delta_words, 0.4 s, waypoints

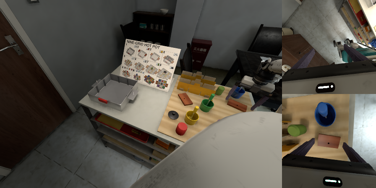R 614 534 463, 0 100 0, 77 0 -64, 124. L -396 80 -73, 0 100 0, 82 0 57, 128. Base. Head -34 45. Camera 577, 0 70 71, 100 0 0

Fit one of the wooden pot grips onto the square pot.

R down 21 away 1 tipaway 0 L right 0 B500500500 E501500
